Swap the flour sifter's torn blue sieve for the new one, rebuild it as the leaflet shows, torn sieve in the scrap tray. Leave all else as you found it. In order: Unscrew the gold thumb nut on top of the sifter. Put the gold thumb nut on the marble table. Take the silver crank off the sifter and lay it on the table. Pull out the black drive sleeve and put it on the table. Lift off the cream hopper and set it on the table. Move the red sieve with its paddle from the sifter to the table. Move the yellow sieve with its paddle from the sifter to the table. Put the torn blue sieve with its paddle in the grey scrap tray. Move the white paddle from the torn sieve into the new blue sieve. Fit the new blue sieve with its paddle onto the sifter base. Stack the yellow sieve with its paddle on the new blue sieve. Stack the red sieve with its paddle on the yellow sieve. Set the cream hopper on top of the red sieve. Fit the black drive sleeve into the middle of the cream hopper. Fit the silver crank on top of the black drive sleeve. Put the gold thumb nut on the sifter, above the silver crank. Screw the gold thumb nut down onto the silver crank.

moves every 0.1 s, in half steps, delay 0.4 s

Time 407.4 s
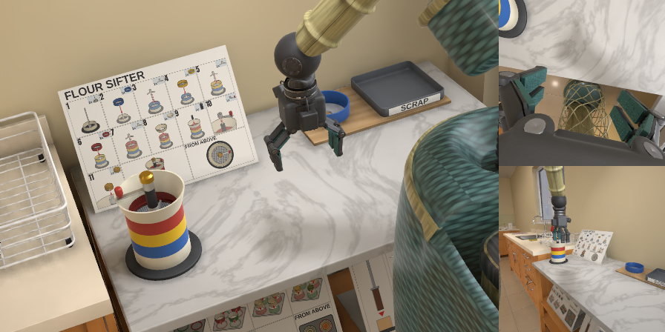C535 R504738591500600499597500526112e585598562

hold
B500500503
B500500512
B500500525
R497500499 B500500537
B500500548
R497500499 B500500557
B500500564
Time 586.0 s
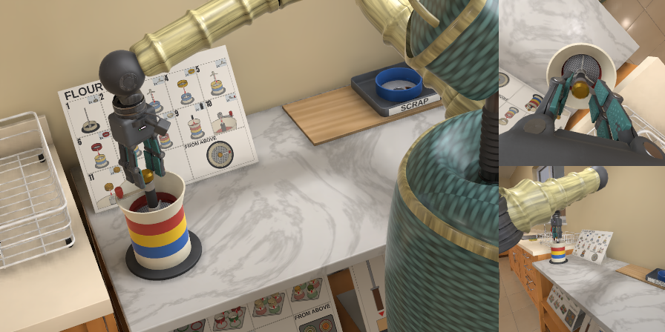C535 R422740597500600500428500430040e532658635

hold
hold
R499500496500500500494
hold
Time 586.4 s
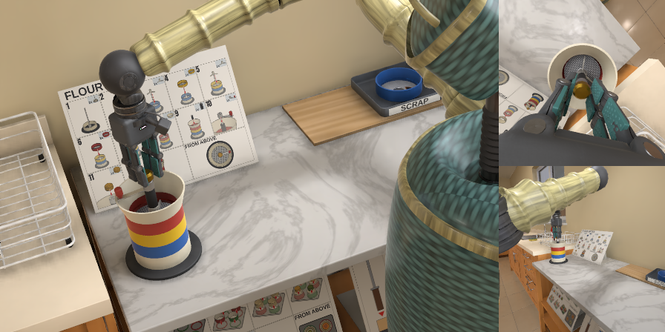C535 R422740597500600500429500430027e532658635

hold
R499500496500544500500
R499500496501588502500e499474485
R499500498501604502500
R499500498498606501500e499466479
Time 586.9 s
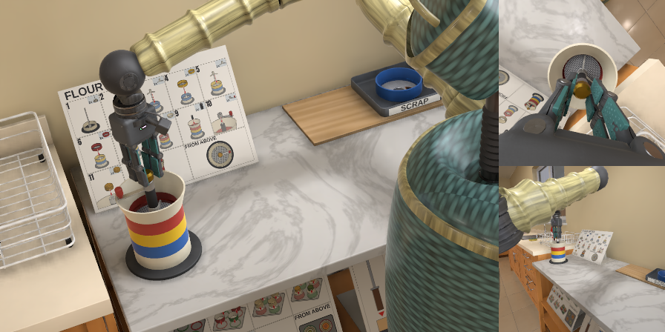C535 R422740597500600500429501430027e532657635

R499500498500604500500
R499500498501604502500e496464476
R499500498501602502500
R499500498500602500500e496462470
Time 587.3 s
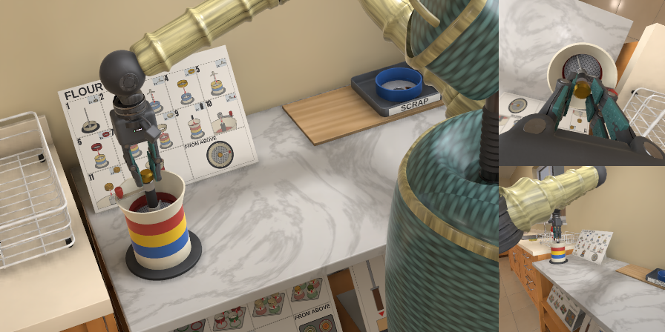C535 R422740597500600500401500485027e531651631

R500500500500604500500
R500500500502604499500e494460464
R502498499502604499500
R502498499500604500500e492458456
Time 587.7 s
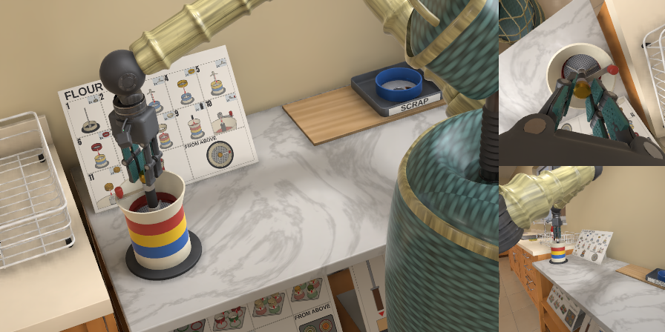C535 R422741597500600500420500560027e530643625

R502498499500604500500
R502498499502604499500e489460449
R502498499502604499500
R502498499502604499500e485460442
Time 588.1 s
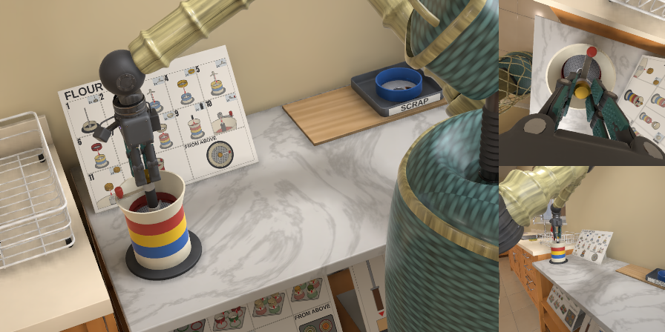C535 R422741597500600500487500599027e529634617

R502498499502604499500
R500498500502604499500
R500498500502602499500e481466430
R501498502502602499500
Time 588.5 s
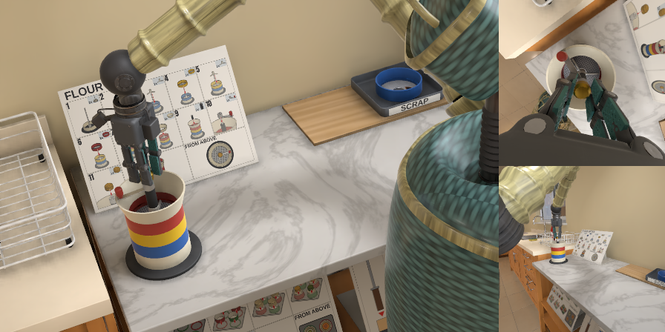C535 R422741597500600499561501579027e526625605

R501498502502604499500e480472427
R501496502503604501500
R501496502503604501500
R501496502502604499500e475484420
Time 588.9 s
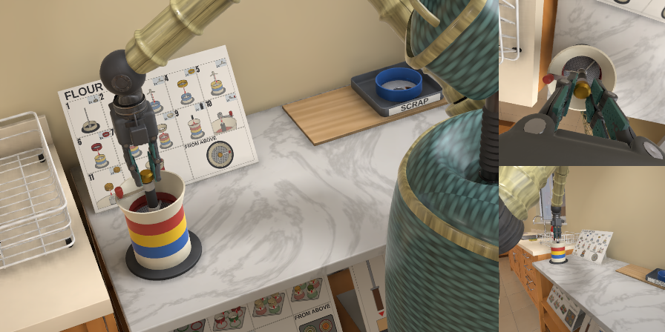C535 R422741597500600499599500512027e522618591

R501496502502602499500
R501496504503602501500
R501496504502602499500e473496420
R501496504502596499513
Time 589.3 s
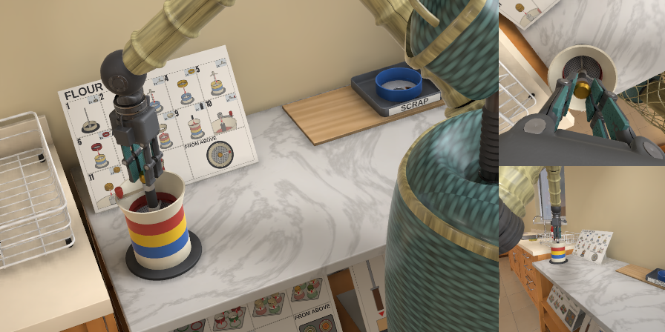C535 R422741597500600499578500437027e517614574

R501496504502560499500
R500496500502520499500
hold
R500502500500492500500
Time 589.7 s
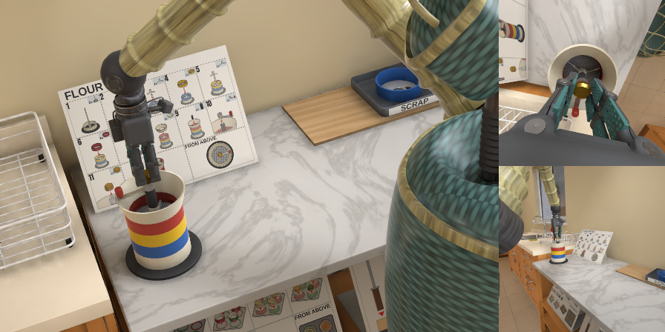C535 R422741596500600499511499401027e511613558

R500502500500454500500e515498537
R502500499500416500500
R502500499499400498500e528500577
R500500500499398498500
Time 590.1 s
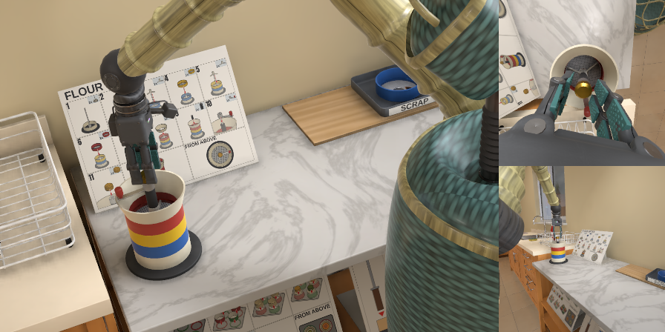C535 R422740597500600500494500400040e510613555

R497500499500396500500e527508580
R499500498500396500500
R502500499499398498500e524518578
R500500500499398498500
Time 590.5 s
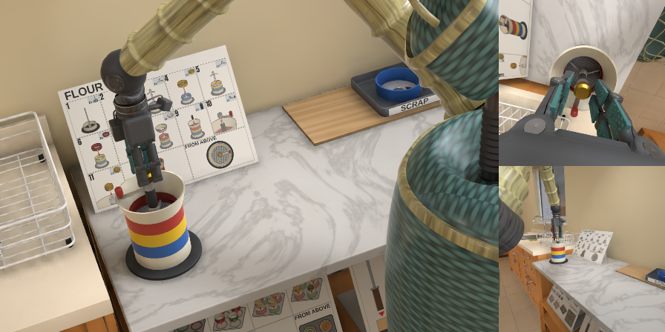C535 R422741597500600500553500415040e516613571

R499502498500396500500e523526575
R499500498500396500500
R499500498499398498500e519532570
R499500498499398498500
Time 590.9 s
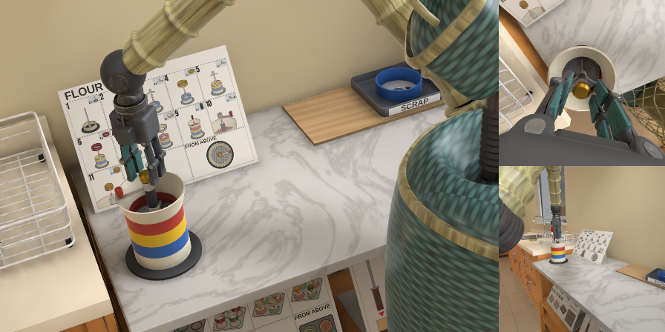C535 R422741597500600500598500478040e521617587

R500502500499396498500e518538566
R499500498500396500500
R499500498500398500500e515542556
R501500497499398498500
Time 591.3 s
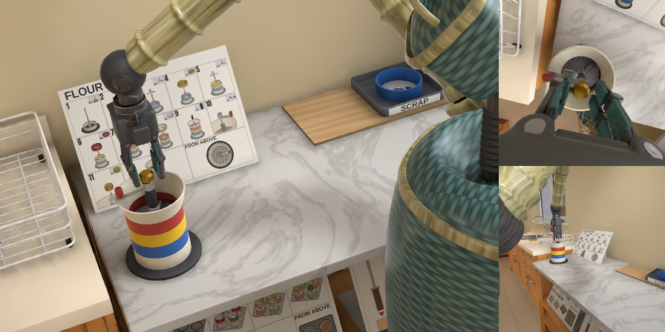C535 R422740597500600500584500555040e525623602

R500500500499396498500
R499500498500398500500e510542547
R499500498500396500500
R500502500499396498500
